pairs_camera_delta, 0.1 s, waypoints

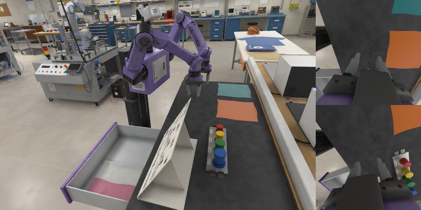R 227 -73 1162, 7 86 50, 88 18 -44, 50. L 323 -168 1314, 7 87 50, 88 19 -45, 50. Base. Camera 1502, -7 -86 -50

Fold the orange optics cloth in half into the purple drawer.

R: position x=-1 y=+0 z=+0 rotation rx=-0.2 ry=-0.5 rz=+0.0 | L: position x=+0 y=+0 z=+0 rotation rx=+0.2 ry=+0.1 rz=+0.0 | base forward=+0 left=+0 turn_left=+4.0
